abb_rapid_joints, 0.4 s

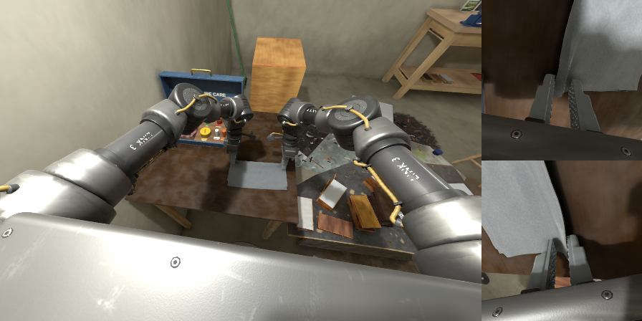R joints 82 -2 -131 45 -66 36 -129, 559 -137 22, -31 -1 -95, 95 1 -31, 15. L joints 82 -6 -132 42 -65 38 54, 557 108 21, -31 0 -95, -95 0 31, 19. Torso joints 793. Head 8 56. Camera 121 10 677, 55 8 -83, 14 -99 0
T_ROB_R: MoveAbsJ [82.2,-2.4,-131.2,44.7,-65.9,35.9,-129.2], vmax, fine, tool0;
T_ROB_R: g_MoveTo 15.4;
T_ROB_L: MoveAbsJ [81.8,-6.1,-132.5,42.3,-65.2,37.8,53.5], vmax, fine, tool0;
T_ROB_L: g_MoveTo 18.8;
Set_torso [793.1];
Set_head [8.1,56.1];

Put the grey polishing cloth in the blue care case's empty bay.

T_ROB_R: MoveAbsJ [85.5,4.8,-123.6,59.9,-62.3,18.6,-121.6], vmax, fine, tool0;
T_ROB_R: g_MoveTo 29.3;
T_ROB_L: MoveAbsJ [85.1,1.5,-123.2,58.9,-62.4,18.8,61.0], vmax, fine, tool0;
T_ROB_L: g_MoveTo 29.1;
